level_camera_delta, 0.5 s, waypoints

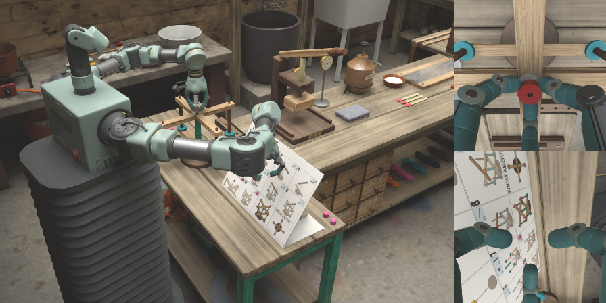R 119 968 1281, 0 100 -1, -99 0 11, 42, tips 0 -29 133, 25 14 133, -25 15 133. L -133 945 1718, 0 100 0, -88 0 48, 24, tips 0 19 148, 18 -11 147, -17 -10 148. Base. Camera 1959, 0 56 83, 100 1 0

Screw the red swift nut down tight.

R500500500500500500499t500500500i500500500m500500500 L500501500500629500482t500478488i474517482m527516481 B500500500
